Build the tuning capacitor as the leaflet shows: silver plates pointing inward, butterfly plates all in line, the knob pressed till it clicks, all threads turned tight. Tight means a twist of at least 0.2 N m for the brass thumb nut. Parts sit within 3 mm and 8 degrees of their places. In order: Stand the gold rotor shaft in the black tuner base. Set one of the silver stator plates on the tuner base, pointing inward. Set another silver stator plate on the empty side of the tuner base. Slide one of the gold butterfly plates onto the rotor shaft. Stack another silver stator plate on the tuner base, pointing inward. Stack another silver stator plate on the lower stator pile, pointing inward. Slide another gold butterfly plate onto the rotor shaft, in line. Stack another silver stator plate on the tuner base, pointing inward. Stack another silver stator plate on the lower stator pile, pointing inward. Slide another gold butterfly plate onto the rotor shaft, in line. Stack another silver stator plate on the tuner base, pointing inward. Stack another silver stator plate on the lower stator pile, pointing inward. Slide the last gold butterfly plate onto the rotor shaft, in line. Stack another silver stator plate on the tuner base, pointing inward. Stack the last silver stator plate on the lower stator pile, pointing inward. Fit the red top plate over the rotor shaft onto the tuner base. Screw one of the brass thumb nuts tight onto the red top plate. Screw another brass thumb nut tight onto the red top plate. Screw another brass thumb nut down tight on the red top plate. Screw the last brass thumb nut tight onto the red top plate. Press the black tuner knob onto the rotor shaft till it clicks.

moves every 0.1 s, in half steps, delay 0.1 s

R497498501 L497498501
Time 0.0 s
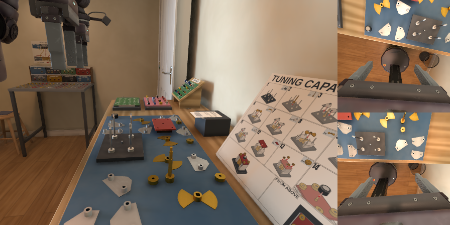C517 R451512344500600500529500404110e409430282 L428516413500600500529500404110e364414451

B503496500
B511487500
B521475500
B530466500
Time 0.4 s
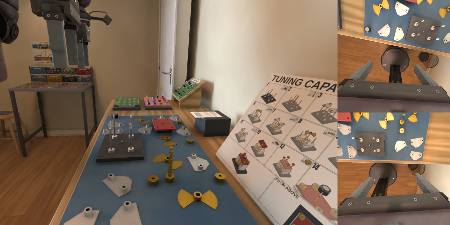C517 R453511343500600500529500404110e411430280 L431516411500600500529500404110e366414449

B534461500
B534461500
B529467500
B520477500
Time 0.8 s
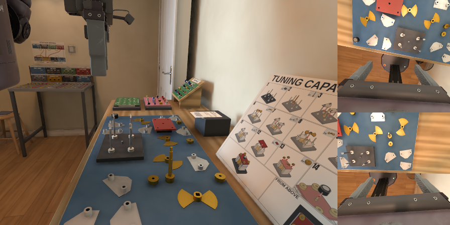C517 R476513329499600500529501404110e430430269 L453516398499600500529501404110e385414437

B509489500
hold
hold
hold
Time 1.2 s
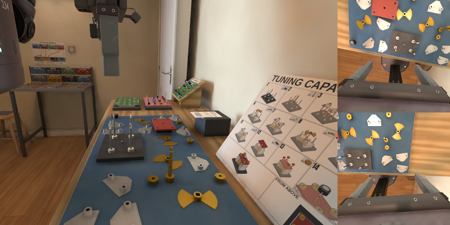C517 R478511327500600500529500404110e436430264 L455516395500600500529500404110e390414434

hold
hold
hold
hold
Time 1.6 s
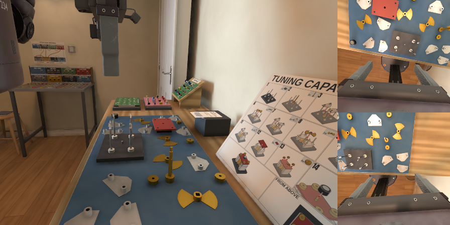C517 R479512327500600500529500404110e436430264 L456516395500600500529500404110e391414433

hold
hold
hold
R500500500
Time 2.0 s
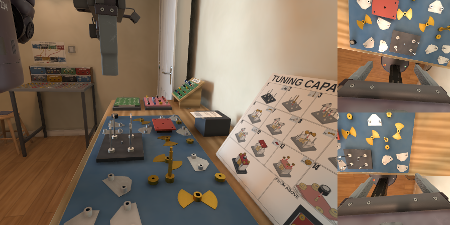C517 R478512327500600500529500404110e436430264 L456516395500600500529500404110e391414433

R501498496
R503496492503502499500
R507492488505506498500
R509490482505506498500e486504484
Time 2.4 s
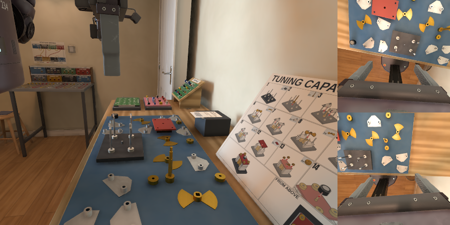C517 R480511325500600501528501404110e436431263 L456516395500600500529500404110e391414433

R513490477508508496500e483504483
R516490474510510497500e481510476
R517490470510510497500e480516472
R517488466512510496500e477520468
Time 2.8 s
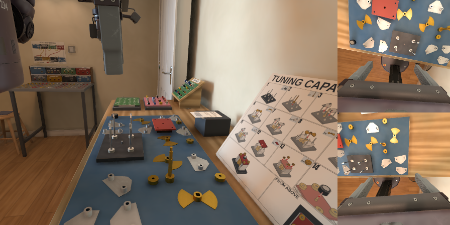C517 R483510320502600508521507403110e432433258 L456516395500600500529500404110e391414433

R517490464514510497500e475524463
R516494461516510497500e475530463
R516498461518510498500e476536461
R515500465518510496500e478542462
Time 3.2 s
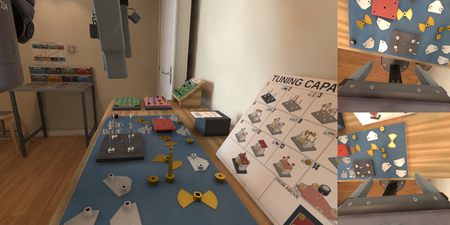C517 R488508311506598519514519403110e426439250 L456516395500600500529500404110e391414433

R512506468520508497500e479548463
R510512472522506499500e483552464
R512516479523504500500e489558466
R510522489524502498500e494564470
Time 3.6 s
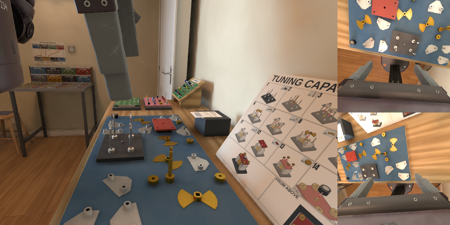C517 R491510304508593535509535407110e421450241 L456516395500600500529500404110e391414433

R509528499523498500500e503568474
R507532511523494500500e511568481
R506536524523490500500e518572485
R505536538523488500500e526570492
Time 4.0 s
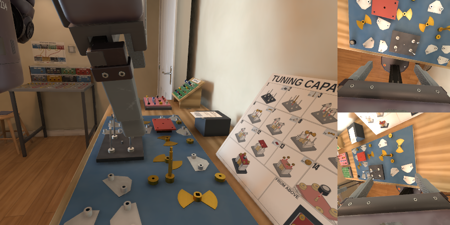C517 R494518305507583555513554417110e422469234 L456516395500600500529500404110e391414433

R501536549522484499500e534570500
R500534559520480499500e546568508
R498532570516476497500e556560516
R495530579513472498500e562552522
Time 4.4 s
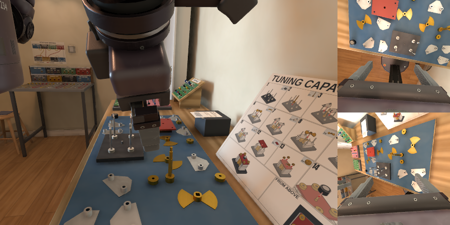C517 R495525316499575566523565427110e428480234 L456516395500600500529500404110e391415433

R492528582510470497500e566538530
R490520586507468492500e568526535
R485520584503468492500e568518541
R482520579499468491500e571506545
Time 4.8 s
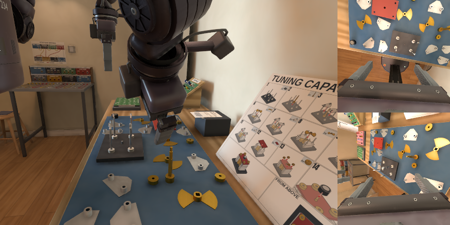C517 R494531334485570569541568440110e442489241 L456516395500600500529500404110e391414433

R482520572496466488500e563492548
R483518564492466487500e562482552
R485518554488468485500e558472553
R488518545485468484500e554464558
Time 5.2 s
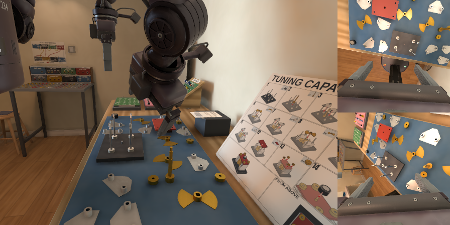C517 R491536350474575561562561450110e456488251 L456516395500600500529500404110e391414433

R492518533483470481500e544456554
R498516523481472481500e537452550
R502514511479474482500e532450552
R508512501477478481500e524444551
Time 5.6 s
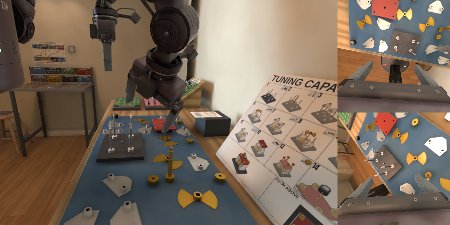C517 R490540356473586544579545459110e465478262 L456516395500600500529500404110e391414433

R515508493478480479500e515440546
R522504487480482480500e510446542
R523500483479484482500e507450541
R525496477479488482500e503452539
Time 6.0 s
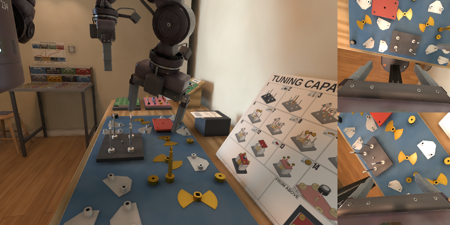C517 R495542354482595525590526466110e469466272 L456516395500600500529500404110e391414433

R528494476481490482500e498452535
R528490476482490485500e497458533
R525488477484492486500e496464528
R523488478485494488500e496468524
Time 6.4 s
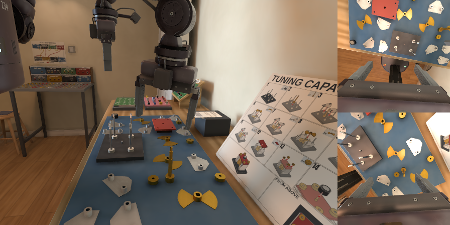C517 R501541348492599510595511471110e468456279 L456516395500600500529500404110e391414433

R518488479489496490500e494474521
R514490484490498492500e494480517
R509492488494498494500e497486514
R505494493495498496500
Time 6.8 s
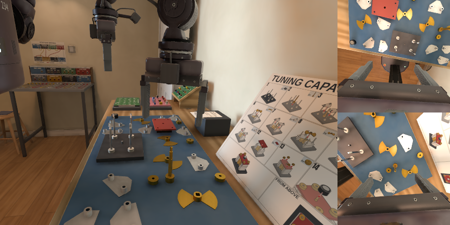C517 R506539344499600501596501473110e467450283 L456516395500600500529500404110e391415433

hold
hold
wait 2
R496498501
R494496500
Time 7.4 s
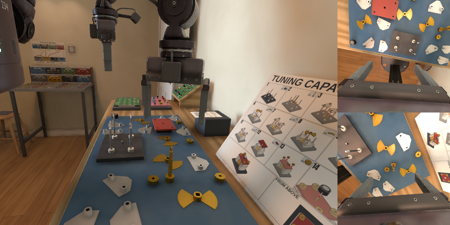C517 R506538344500600500597500474110e467448283 L456516395500600500529500404110e391414433

R496496501
hold
hold
R497538501500500500460
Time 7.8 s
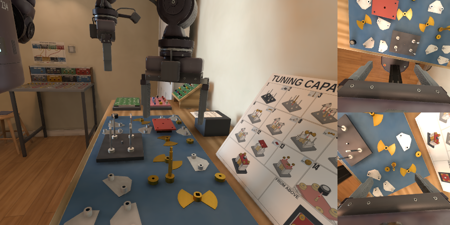C517 R506538344500600500597500474110e466448283 L456516395500600500529500404110e391414433

R498576499500500500460
R499590497500500500460
R498586499
R497578501501500498460e521552506
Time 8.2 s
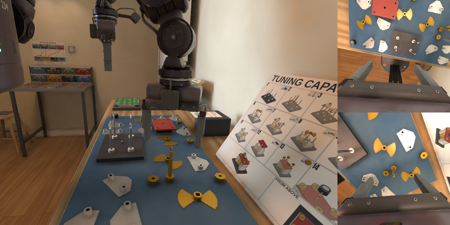C517 R506554343499600500597501474100e470455284 L456516395500600500529500404110e391414433

R497566501501500498460
R496548501500500500460
R496530501500500500462
R497516501
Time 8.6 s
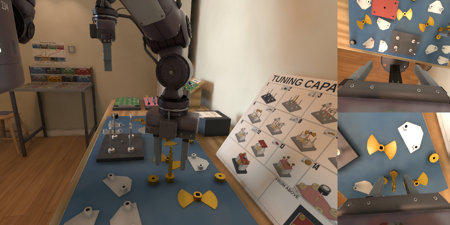C517 R506567343500600500597500474043e474464285 L456516395500600500529500404110e391414433

R500506500501500498465e504514499
R498502499
R498500499500500500500
hold
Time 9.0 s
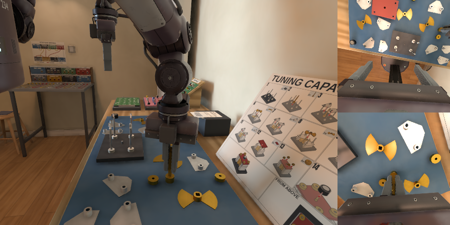C517 R506569343500600500597500474008e474466285 L456516395500600500529500404110e391414433

R497496501 L499500502500498500474
R496482501 L508498513500484500500e517512517
R494462504500496500500 L520498528500464500500e533526539
R484432515500488500500 L538500548500438500500e553542559
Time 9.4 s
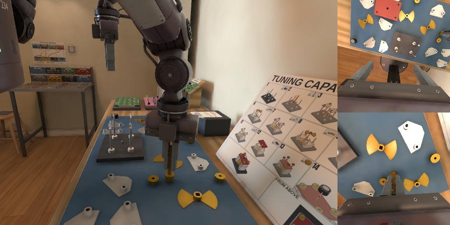C517 R506565343500600500597500475007e473465284 L458516398500600500542500409092e394417438

R470408530500476500500 L553500566500414500500e559550562
R455402548500460500500 L556500575500404500500e546542542
R440414561500446500500 L558498576501404498500e542540532
R428442570500436500500 L558498574501404498500e542538524
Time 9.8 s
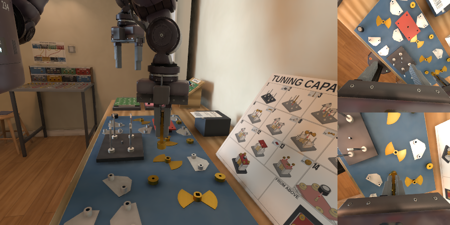C517 R499548351500600501600500498007e471456285 L470516411499600500586501449084e402424447

R422472576498432499500 L558500574500402500500
R420490580500430500500 L561502573502402501500
R421496578499430502500 L561510573503404499500
R426500571499434502500e496484571 L560534570501404498500
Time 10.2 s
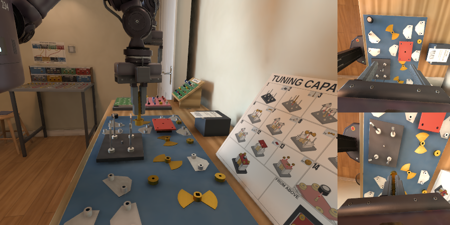C517 R482542368500600500587500549007e470450297 L484517428499600499597501522084e411432451

R434502565502440501500e493486568 L559562572501404498500
R450516550502456501500 L559590572500404500500
R464538534502470501500 L562608571500402500500
R481562517502484501500 L563618572503402499500
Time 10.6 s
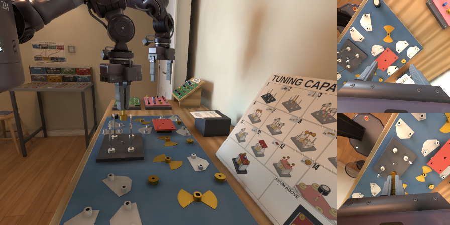C517 R469545382500600500561500579007e470447311 L497532444499600499556501583084e422444453

R492576504500494500500 L560618569503406499500
R497562497 L553612559501416498500
R497540497 L546602550501428498500
R497518497 L529576532503452497500
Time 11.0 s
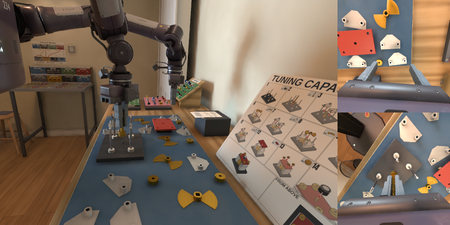C517 R468560383500600500557500582007e473456317 L511561461499600499484501599084e438473446

L512546509501478496500
L503520499
hold
hold
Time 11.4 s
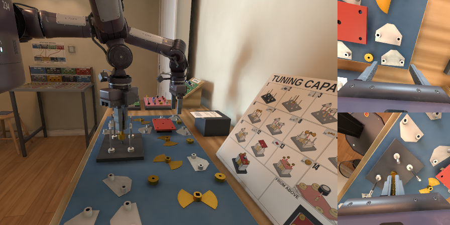C517 R467561383500600500557500582007e473456317 L514568463500600499474501597084e440480443

hold
hold
hold
R499498497 L491498495
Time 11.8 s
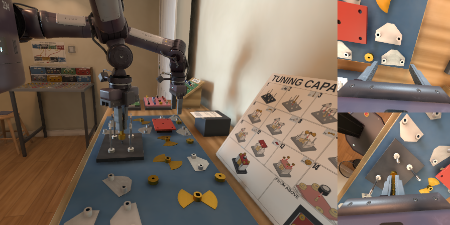C517 R468561383500600500557500582007e473456317 L514568463500600499475501597084e441480443

R499498496 L489496494
L489496494
hold
hold
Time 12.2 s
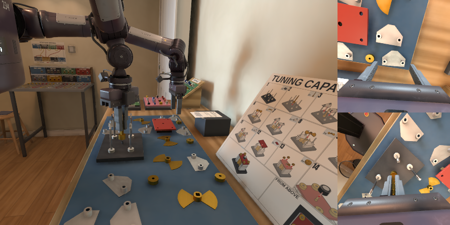C517 R468561383500600500557500582007e473456317 L513568462500600499475501597084e440479444

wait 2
R499500497
R499500496
R499504496
R499508497
R498510499
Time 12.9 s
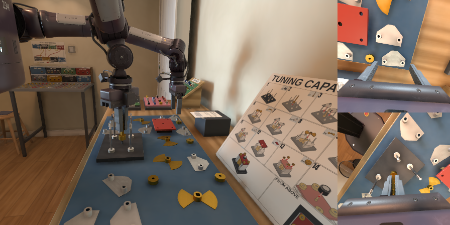C517 R468561382500600500557500582007e473457317 L513567462500600499475501597084e440479444

R498510499e500502506
R499510497
R499508496
R499506496
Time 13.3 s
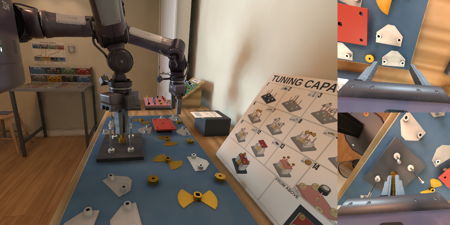C517 R468564383500600500557500582007e474458318 L513567462500600499475501597084e440479444

R499504497
hold
hold
L495516496502500501500
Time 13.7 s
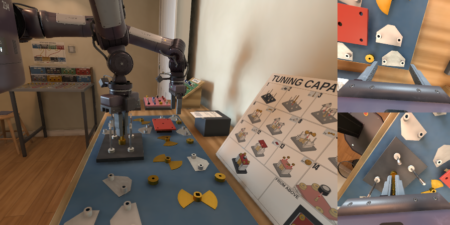C517 R468565383500600500557500582007e474458318 L513567462500600499475501597084e440479444

L497532497
L497536497
L495526496
L492516497
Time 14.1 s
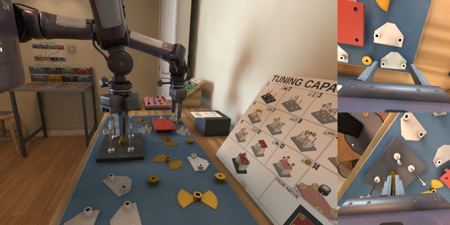C517 R468565383500600500557500582007e474458318 L513574462500600500475500597084e441484442

R499500496501500498517 L494506498500498500481
L494502498
hold
hold
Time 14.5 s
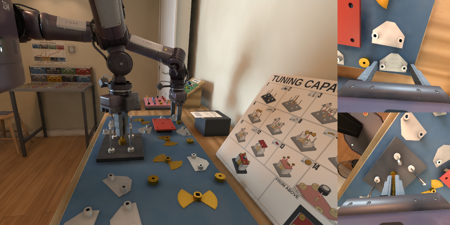C517 R468565383500600500557500582007e474458318 L513576463500600500474500597084e441486441

hold
hold
R498496499 L493494495
R498480499 L493480495
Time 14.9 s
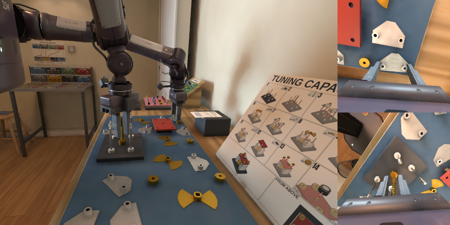C517 R468565382500600500557500582024e474458318 L514576462500600500474500597069e442486441

R498460499 L489462494500498500500
R498436499 L479432482500490500500
R497424497500500500540 L468406465500478500500
R496442494500498500540 L454400445500466500500
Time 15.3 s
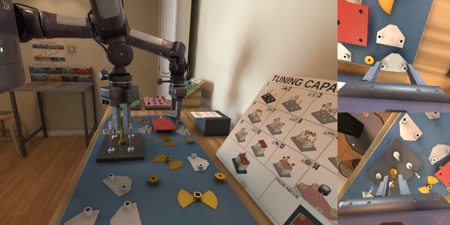C517 R468555383500600500557500582024e472452314 L512565460500600500469500595069e437474449

R501470485500496500540 L444410427499456502500e460436541
R510488461500486500540e494486468 L439440414499448502500e463438525
R520498433500474500540e494486445 L434472406499444502500e470456517
R527500408500462500540e492488421 L432490401499442502500e478474513
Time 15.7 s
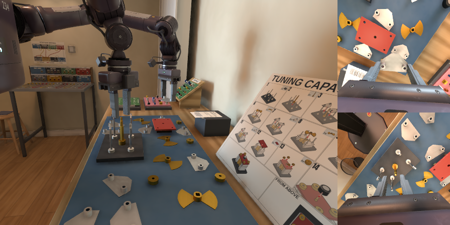C517 R469549379500600500553500585040e470449310 L502549447501600500442500581069e429462457

R530500392500456500530e488492404 L433496402499440502500e487480506
R531498386500454500500e480494401 L433500403499440502500e494486500
R531498386500454500500e476504400 L430500405499440502500e498488495
R530498387500454500500e475524398 L431500407499440502500e504488489
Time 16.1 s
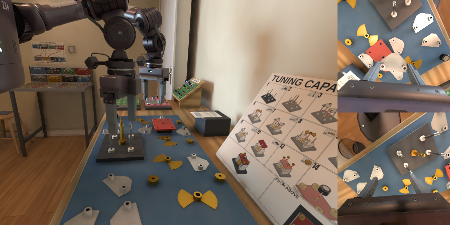C517 R476549356500600501523499597084e467446289 L487548425500600500412500548069e424457460

R532502388498454499500e472534401 L434500406499442502500e510494484
R532516386498454499500e472548407 L438500412500444500500e512490479
R531534390498454499500e470552419 L443500422500448500500e514490478
R526560405498460499500e480562438 L455498437497460501500e513500481
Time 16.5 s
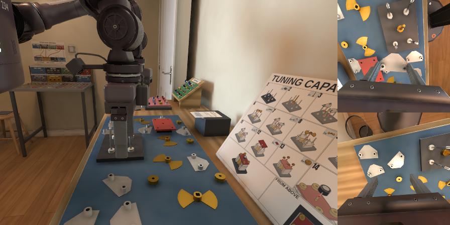C517 R483550331500600501489499599084e460454265 L473548405500600501400500506069e425454457

R519578428498470499500e490566456 L467500456497472501500
R511568457498482499500e500556477 L480500478499482502500
R504544482498492499500e505538491 L489500494500492500500
R499518497e506522500
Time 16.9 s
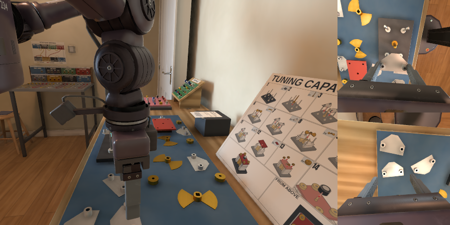C517 R488565314500600500466500594084e456467254 L466548394499600500401499483069e428454454

Re504508501
R497498503
hold
hold
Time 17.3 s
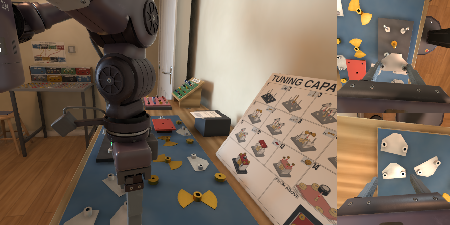C517 R488568314500600500465500594084e457470254 L465548394500600500402500482069e428454454

hold
L499500504
R497496503 L500500506
hold
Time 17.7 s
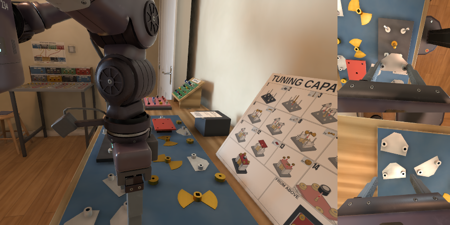C517 R488568314500600500465500594084e457470254 L465548394500600500402500482069e428454454

R499498504
hold
R497498501
hold
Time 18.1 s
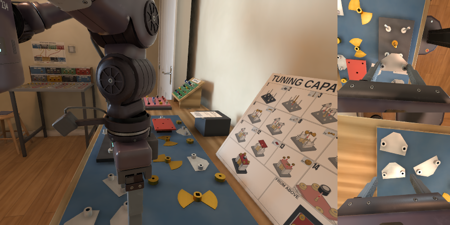C517 R488568315500600500465500594084e457470254 L466548395500600500402500482069e428454454

L497502501
L497506501
L497508501
L497510501
L497510501
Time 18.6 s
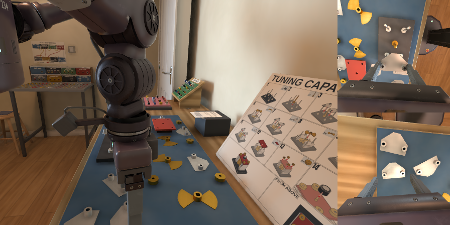C517 R488568314500600500465500594084e457470254 L466550395500600500402500482069e428455454

L497510501
L497510501
L497510501
L497510501
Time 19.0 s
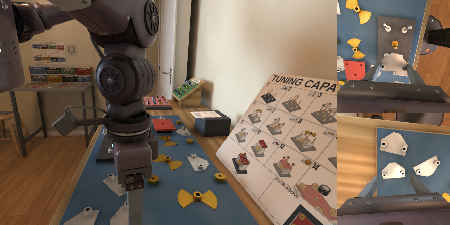C517 R488568314500600500465500594084e457470254 L466552395500600500402500482069e429456454

L497510501
L497510501
L497508501
L497504501
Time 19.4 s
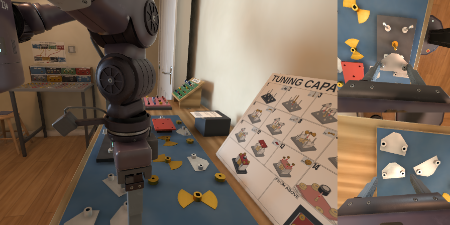C517 R488568314500600500465500594084e457470254 L466555395500600500402500482069e430458454

hold
hold
L497514501
R497500501 L497532501
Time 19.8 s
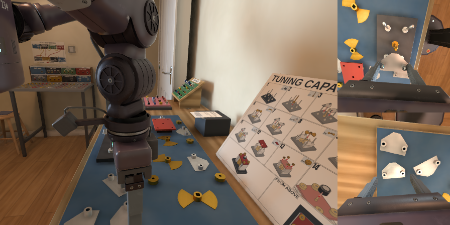C517 R488568314500600500465500594084e457470254 L466555395500600500402500482069e430458454

R497516501 L497548501
R498530499500498500500 L499558502
R496532499e508520503 L497548501
R496526501e508522503 L497532501
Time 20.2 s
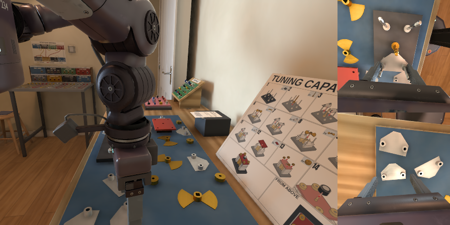C517 R488571314500600500465500594084e458471255 L466565395499600500402499482069e432464453

R497516501e506518502 L497516501
R497508501501500498481e502510501 L497508501500500500513
Re502506501 Le501498496
hold
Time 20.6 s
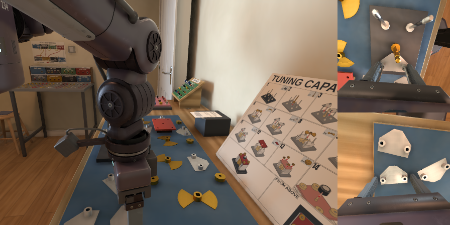C517 R488576314500600500464500593084e458475254 L466570395500600500402500482069e434467452

hold
hold
hold
R497496501500502500496 L497496501
R496482505500504500500 L497482501
